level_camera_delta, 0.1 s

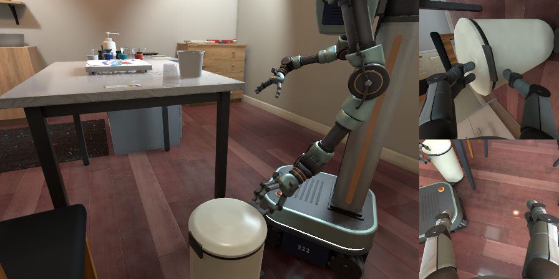R 348 288 1395, -58 67 -46, -64 -3 77, 126, tips 0 -75 146, 12 74 147, -12 74 147. L 192 528 658, -77 54 -33, 56 83 6, 49, tips 0 34 145, 12 -32 146, -12 -32 146. Camera 896, 1 39 92, 100 -2 0

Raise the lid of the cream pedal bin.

R500500500 L476502503501500500501t500500500i500500500m500500500
